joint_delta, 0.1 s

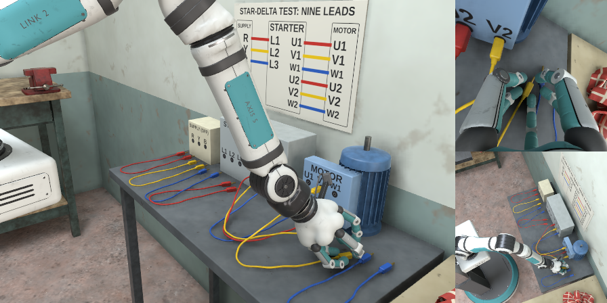R joints 39 54 103 -18 -21 119, 606 -404 26, 60 -34 -72, -67 -71 -22, 34, tips 0 -25 147, 24 -8 146, 15 20 146, -13 20 146, -23 -8 146. Torso joints 718. Base. Camera -56 -674 493, 69 63 -35, 68 -74 0

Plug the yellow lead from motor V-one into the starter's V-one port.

R500504498503498497467t500517491i477507487m486481487r513481487l522508487 B500500500
